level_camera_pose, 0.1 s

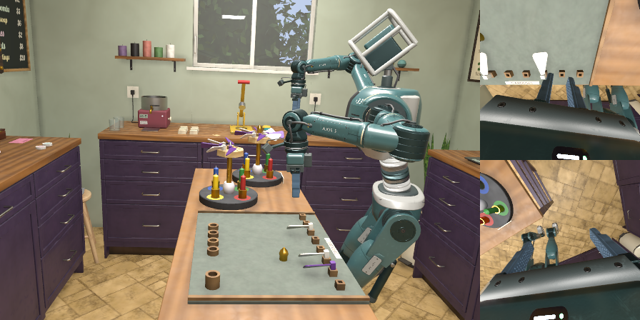R 270 229 1863, 0 100 0, 24 0 97, 110. L 180 367 1117, 8 100 -1, 18 -1 98, 27. Base. Camera 1368, 1 24 97, 100 -4 0
R567557716500600500524500597110 L545592529508600499518499598027 B500500500

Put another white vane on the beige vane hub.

L551597521509600500502500600027
